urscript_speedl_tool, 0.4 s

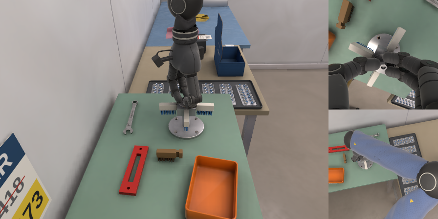R 39 381 549, 0 100 0, -34 0 94, 5, tips 0 -16 158, 15 8 160, -15 14 160. Base. Camera 1360, -3 59 80, 100 5 0

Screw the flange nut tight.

speedl(in_tool([0.001, 0.004, 0.000, 0.01, 0.01, 0.71]), a=5)
rq_move(255)
set_thumb([0.000, 0.055, -0.038])
set_index([0.000, -0.043, -0.023])
set_middle([0.000, -0.046, -0.029])
set_base([0.000, 0.000, 0.000])
